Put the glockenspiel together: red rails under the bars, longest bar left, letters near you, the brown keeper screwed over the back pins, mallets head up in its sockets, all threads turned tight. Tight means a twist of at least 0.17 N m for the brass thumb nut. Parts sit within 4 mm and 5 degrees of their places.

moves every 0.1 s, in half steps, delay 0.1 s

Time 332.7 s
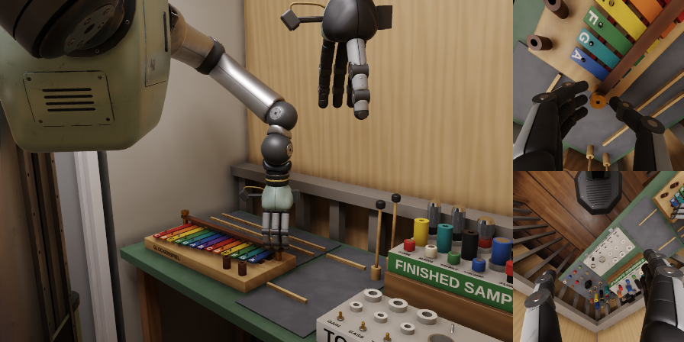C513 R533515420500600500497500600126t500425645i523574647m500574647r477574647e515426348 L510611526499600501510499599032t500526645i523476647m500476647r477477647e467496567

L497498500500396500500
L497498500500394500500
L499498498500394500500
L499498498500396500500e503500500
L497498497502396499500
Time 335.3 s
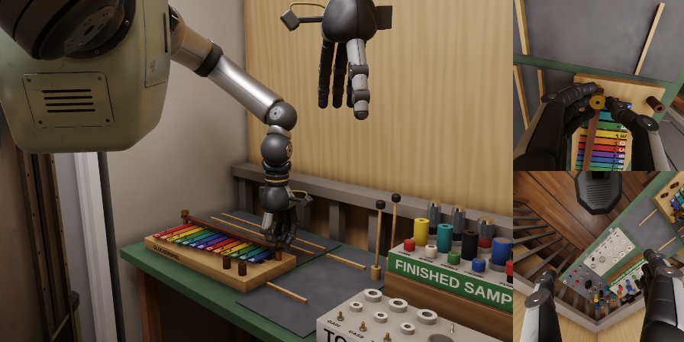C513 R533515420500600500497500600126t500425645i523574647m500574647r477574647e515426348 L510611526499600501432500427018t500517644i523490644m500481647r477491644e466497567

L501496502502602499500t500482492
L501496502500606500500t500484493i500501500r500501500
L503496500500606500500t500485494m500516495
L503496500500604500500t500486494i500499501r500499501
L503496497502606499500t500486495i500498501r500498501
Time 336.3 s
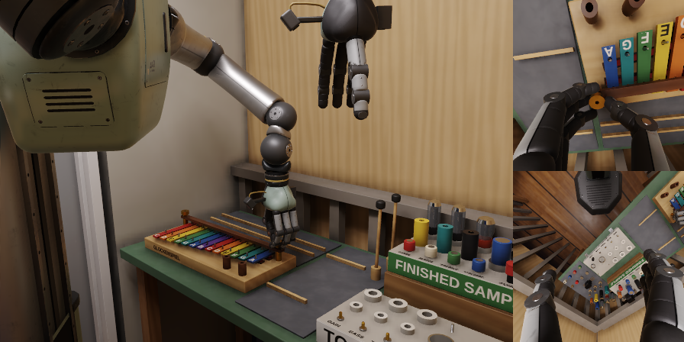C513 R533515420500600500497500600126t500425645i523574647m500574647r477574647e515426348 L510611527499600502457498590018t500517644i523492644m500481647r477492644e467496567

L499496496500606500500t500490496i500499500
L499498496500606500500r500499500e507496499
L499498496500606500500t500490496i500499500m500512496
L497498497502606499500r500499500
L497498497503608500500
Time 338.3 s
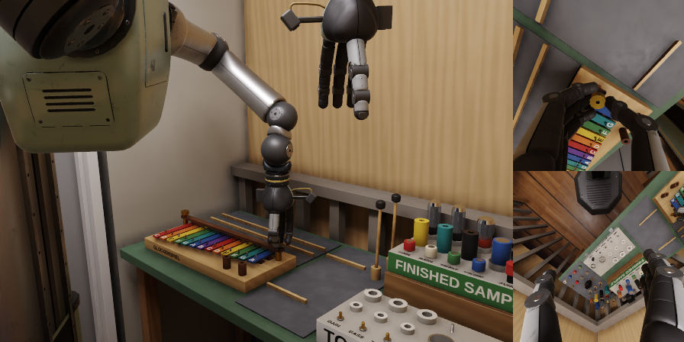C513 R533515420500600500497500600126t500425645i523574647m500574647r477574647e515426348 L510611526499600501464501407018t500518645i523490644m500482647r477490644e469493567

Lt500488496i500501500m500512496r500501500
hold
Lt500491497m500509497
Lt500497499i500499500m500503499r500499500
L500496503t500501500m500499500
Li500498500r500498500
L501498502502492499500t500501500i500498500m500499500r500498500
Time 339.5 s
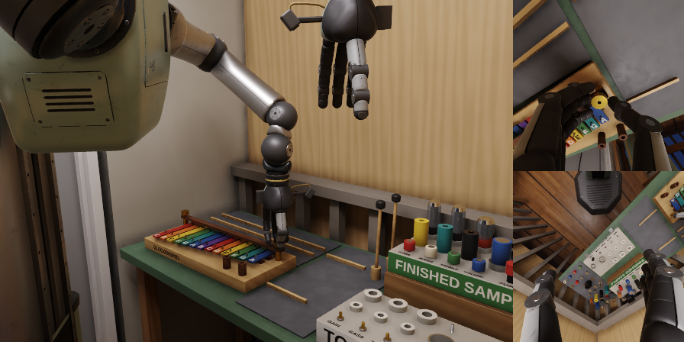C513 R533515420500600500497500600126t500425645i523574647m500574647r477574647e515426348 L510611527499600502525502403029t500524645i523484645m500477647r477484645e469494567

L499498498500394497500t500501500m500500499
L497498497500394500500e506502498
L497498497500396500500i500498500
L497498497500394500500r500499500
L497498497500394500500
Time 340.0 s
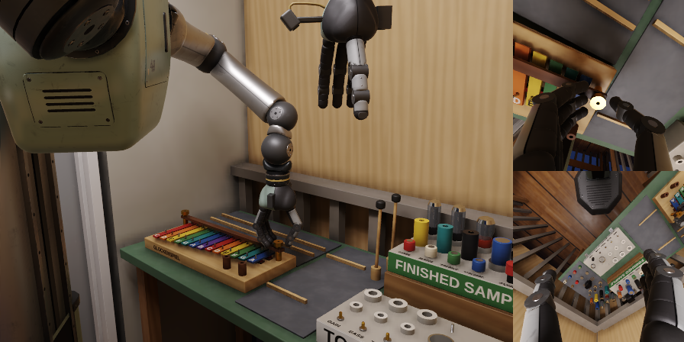C513 R533515420500600500497500600126t500425645i523574647m500574647r477574647e515426348 L510611527499600502595501468032t500526645i523477646m500476646r477477646e468495567

L499498498499396498500
L499498498500394497500
L497498497500394500500e503500500
L497498497500396500500
L499498498500396500500
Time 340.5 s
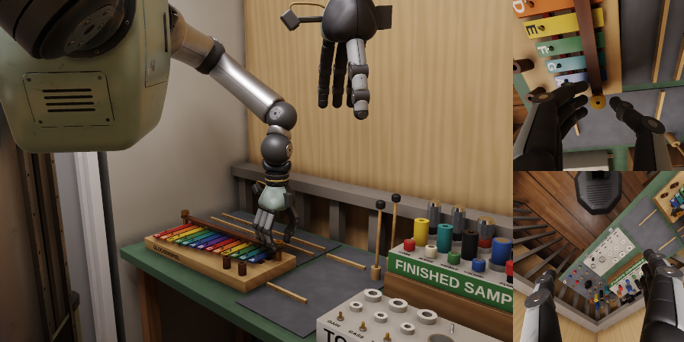C513 R533515420500600500497500600126t500425645i523574647m500574647r477574647e515426348 L510611527499600502579500562032t500526645i523476646m500476646r477476646e468496567

L499498498499394498500
L499498498499394498500
L497498497500396500500e504502499
L496498498500396500500
L499498498500394500500
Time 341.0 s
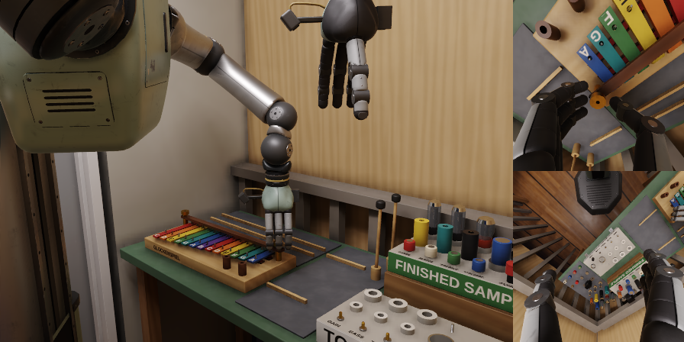C513 R533515420500600500497500600126t500425645i523574647m500574647r477574647e515426348 L510611526499600502492498600032t500526645i523476646m500476646r477476646e467496567

L499498498500392500500
L500498497500396497500
L497498497499396498500e504496499
L499498498499394498500
L499498498500396500500
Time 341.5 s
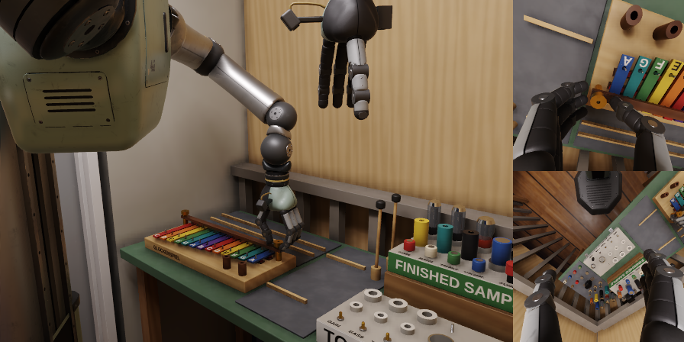C513 R533515420500600500497500600126t500425645i523574647m500574647r477574647e515426348 L510611526499600501412499547032t500526645i523476646m500476646r477476646e467497567

L496498498500394500500
L499498498500394500500
L499498498499396498500
L497498497499396498500
L499498498500402500500
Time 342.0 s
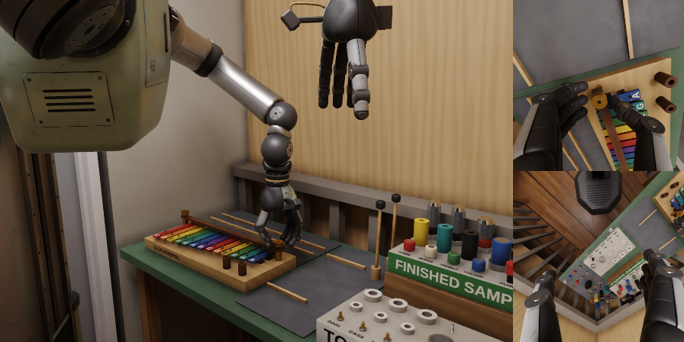C513 R533515420500600500497500600126t500425645i523574647m500574647r477574647e515426348 L510611527499600501413500451032t500526645i523476646m500476646r477476646e466497567

L499498498500440500500
hold
hold
L496498498
Lt500499500i500501500m500501500r500501500
Lt500495500i500505500m500505500r500505500
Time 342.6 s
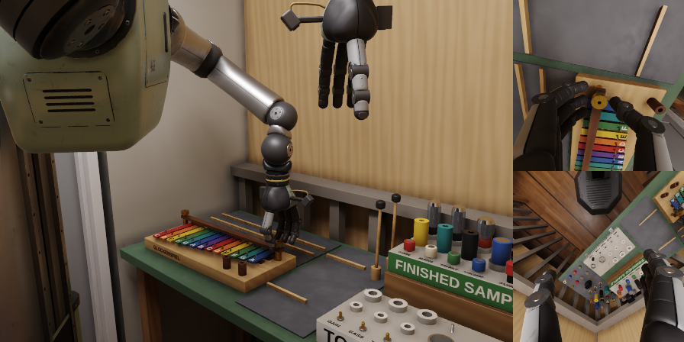C513 R533515420500600500497500600126t500425645i523574647m500574647r477574647e515426348 L510611527499600501436501423032t500526645i523476646m500476646r477476646e466498567

L499498498t500492500i500508500m500508500
Li500504500m500505500r500505500
Li500504500m500505500r500505500
Lt500501500i500504500m500499500r500505500
Lt500496499i500501500m500503499r500501500
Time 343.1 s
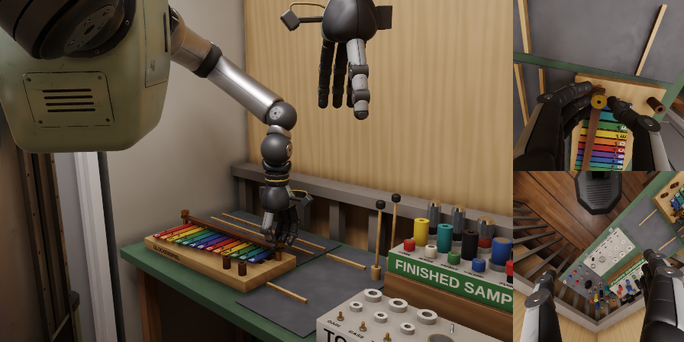C513 R533515420500600500497500600126t500425645i523574647m500574647r477574647e515426348 L510611526499600501436501423022t500521645i523482646m500481647r477483646e466498567

Lt500487495i500505498m500507497r500504498
Lt500478491i500508497m500512496r500508497
Lt500476489i500509496m500513495r500509496
L500498500502506499500t500478490i500507497m500514495
L501498502502542499500i500504499m500516495r500504499
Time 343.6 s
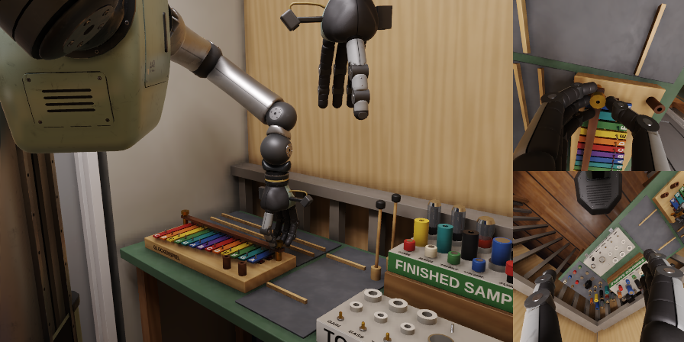C513 R533515420500600500497500600126t500425645i523574647m500574647r477574647e515426348 L510611526499600501436500423019t500518644i523490644m500481647r477490644e466498567

L504496502500582500500
L504496502500602500500t500481491e507494499
L504498502502606499500t500482492
L503496500502606499500t500484493i500499500r500499500
L504496499500608500500t500484494i500499501m500516495
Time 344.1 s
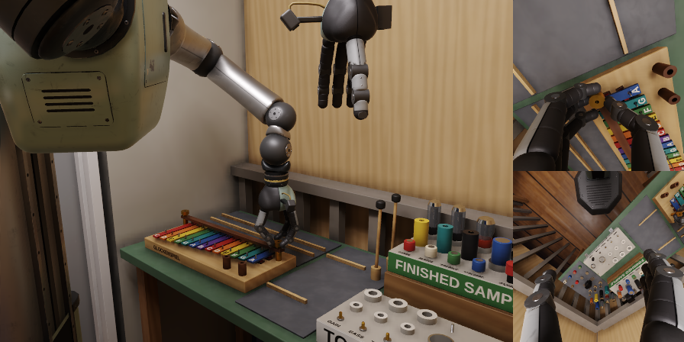C513 R533515420500600500497500600126t500425645i523574647m500574647r477574647e515426348 L509611526499600502401500483018t500516644i523494643m500480647r477494643e466497567

L504498499501606502500t500485494i500498501r500498501
L503496497501604502500t500486494
L502496496500606500500t500486494m500515495e509496498
L502498496500608500500t500487495i500499500r500499500
L502496496500606500500r500499500
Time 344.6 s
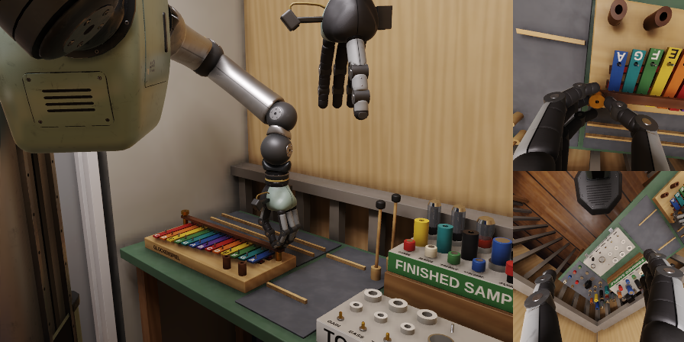C513 R533515420500600500497500600126t500425645i523574647m500574647r477574647e515426348 L510611527499600502433498574019t500517644i523493644m500480647r477493644e467497567

L499496496500606500500t500488495i500499500
L499498496500606500500t500487495
L499498496503606500500
L497496497503606500500e507496499
L497496497501606502500
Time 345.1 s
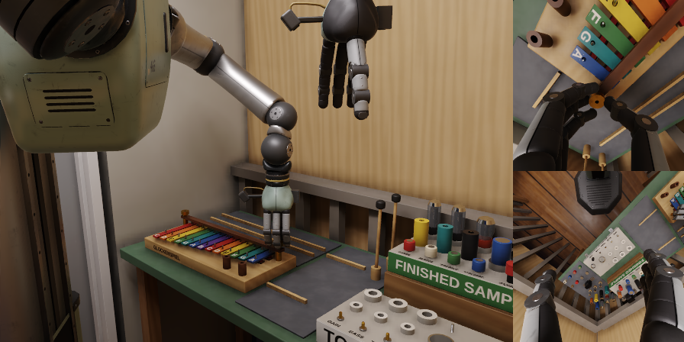C513 R533515420500600500497500600126t500425645i523574647m500574647r477574647e515426348 L510611527499600502526498597019t500517644i523491644m500480647r477492644e467496567

L497498497501604502500
L496498498500604500500
L496496498500604500500
L496498498501604502500t500488495e510494499
L496498498503604500500
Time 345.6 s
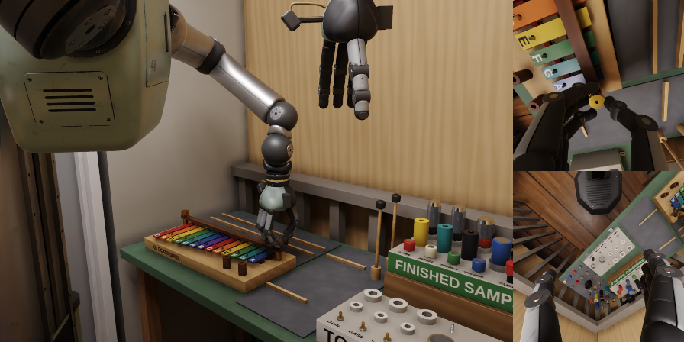C513 R533515420500600500497500600126t500425645i523574647m500574647r477574647e515426348 L511611526499600501595500531019t500517644i523491644m500480647r477492644e468496567

L494496500502606499500
L496496501500606500500t500488496
L496498501501606502500
L496498501503604500500
L497498503503606500500
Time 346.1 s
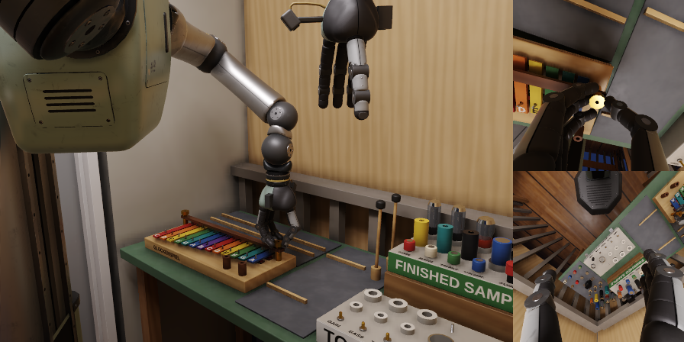C513 R533515420500600500497500600126t500425645i523574647m500574647r477574647e515426348 L510611526499600501578502438018t500517645i523491644m500481647r477492644e469495567

L497498503501606502500t500489496i500499501m500513496r500499501
L497498503500606500500e504494499
L497498503500606500500t500489496
L498496504502598499500t500490496m500512496r500499500
L498498504502560499500i500499500
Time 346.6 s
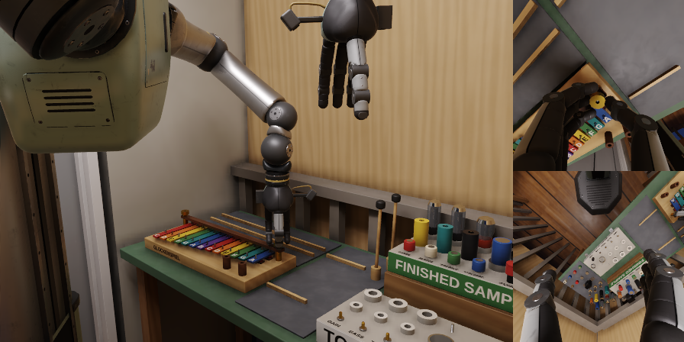C513 R533515420500600500497500600126t500425645i523574647m500574647r477574647e515426348 L510611526499600501490501401018t500517645i523490645m500481647r477491645e469494567

L500498503502522499500t500491496r500499500
Lm500511496
Lt500489496
Lt500491497m500508498
Lt500497499m500503499
L500498503501498502500t500501500m500499500
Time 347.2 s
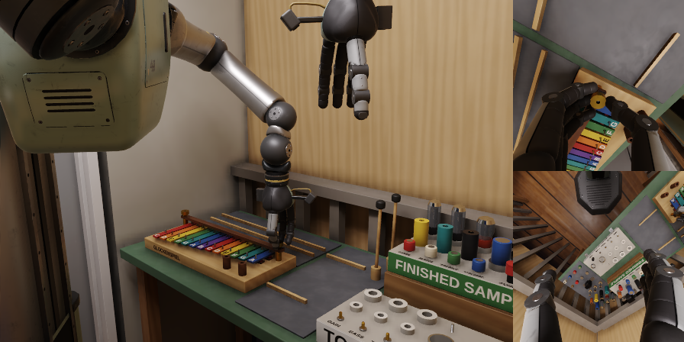C513 R533515420500600500497500600126t500425645i523574647m500574647r477574647e515426348 L510611526500600501463501407019t500518645i523490645m500482647r477490644e469494567

Li500499500r500499500
L498498501500492500500m500499500r500498500
L498498501500456500500t500500499i500498500m500498500
L500498500502418499500t500502500i500496500m500496500r500496500
L500498500502400499500t500506499i500491501m500494500r500491501
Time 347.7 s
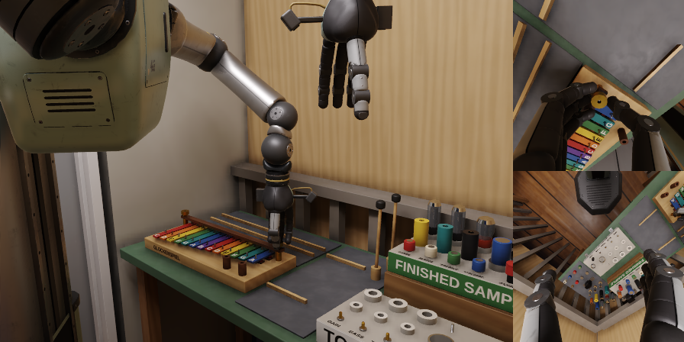C513 R533515420500600500497500600126t500425645i523574647m500574647r477574647e515426348 L510611527498600502485501401024t500522645i523488645m500480647r477488644e469494567

L499498498499396498500i500490502m500496500r500490502e504496499
L499498498499398498500t500503500i500492502m500498500r500492502
L500498497500398500500i500495501r500495501
L496498495500398500500
L497496497502398499500t500499500i500498500r500498500
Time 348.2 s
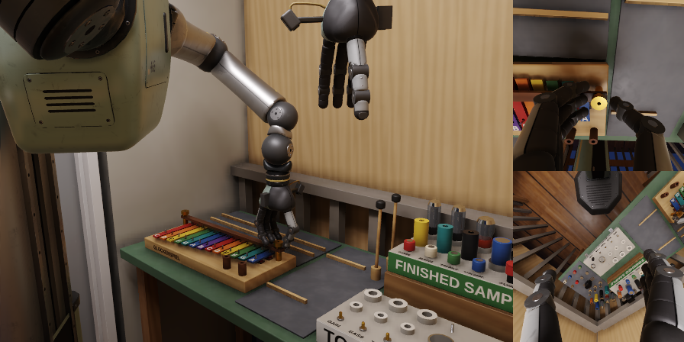C513 R533515420500600500497500600126t500425645i523574647m500574647r477574647e515426348 L510611527499600501579502438033t500526645i523477646m500476647r477477646e469494567

L496498498502396499500
L499498498500396500500
L499498498499400498500
L499498498499400498500
L497498497500398500500
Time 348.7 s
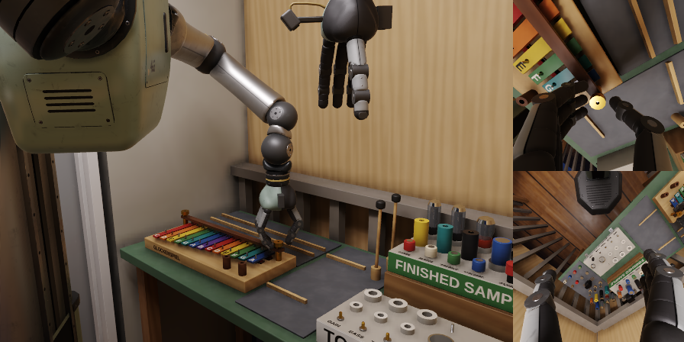C513 R533515420500600500497500600126t500425645i523574647m500574647r477574647e515426348 L510611527499600501595500531033t500526645i523476647m500476647r477476646e467495567

L497498497500398500500e507502496
L499498498500398500500
L499498498500398500500
L497498497500398500500
L497498497502396499500
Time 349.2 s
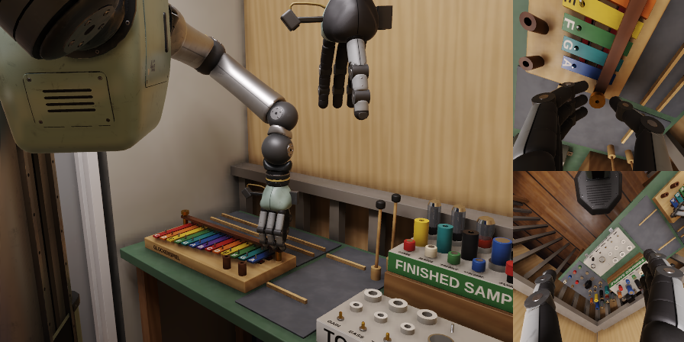C513 R533515420500600500497500600126t500425645i523574647m500574647r477574647e515426348 L510611527499600502537499593033t500526645i523476647m500476647r477476646e468496567

L499498498502400499500
L499498498499400498500
L499498498499398498500e503496500
L496498498500398500500
L500498497500398500500
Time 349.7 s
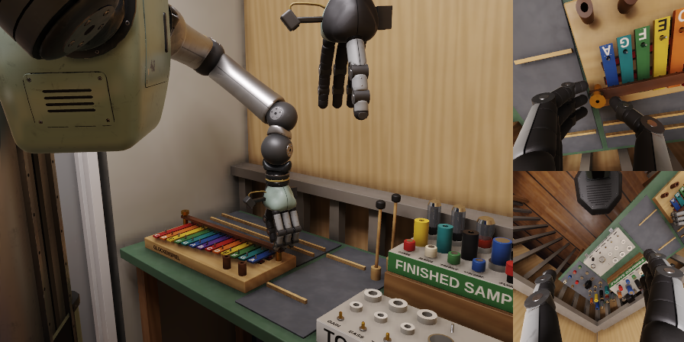C513 R533515420500600500497500600126t500425645i523574647m500574647r477574647e515426348 L510611527499600502445498584033t500526645i523476647m500476647r477476646e467496567

L497500497500398500500
L499498498502398499500
L497498500502402499500
L499498498499442498500
L497498497499478498500
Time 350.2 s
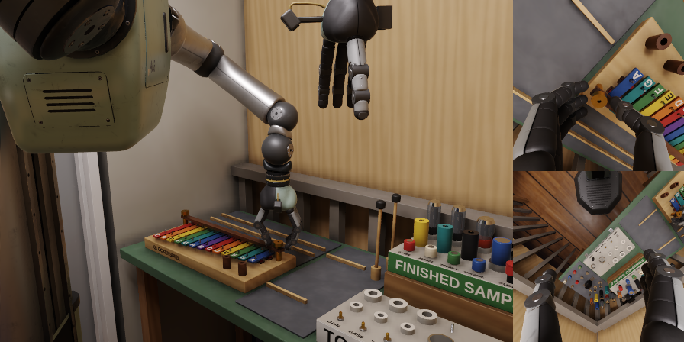C513 R533515420500600500497500600126t500425645i523574647m500574647r477574647e515426348 L510611527499600502400499508032t500526645i523476647m500476647r477476646e467497567

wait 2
Lt500498500i500502500m500503500r500501500
Lt500495500i500505500m500506500r500505500
Lt500495500r500508500
Lt500495500i500505500m500506500r500505500
Lt500495500i500505500m500506500r500505500
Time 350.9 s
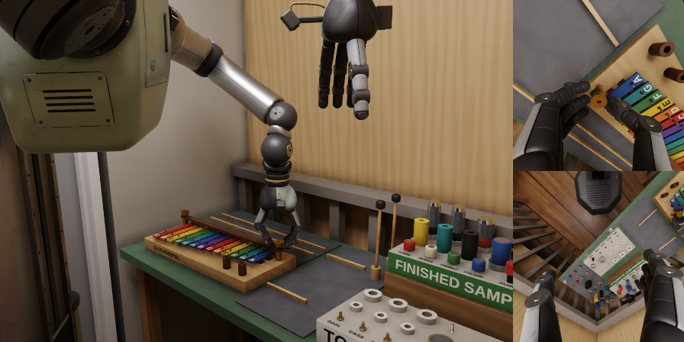C513 R533515420500600500497500600126t500425645i523574647m500574647r477574647e515426348 L510611527499600502400499504025t500523645i523480647m500480647r477480646e466497567

Lt500500499i500505500r500504500
L499498498t500495498i500501499m500503498r500502499
Lt500486495i500504498m500508497r500505498
Lt500478490i500508496m500511495r500508496
Lt500477490i500509497m500513495r500509497
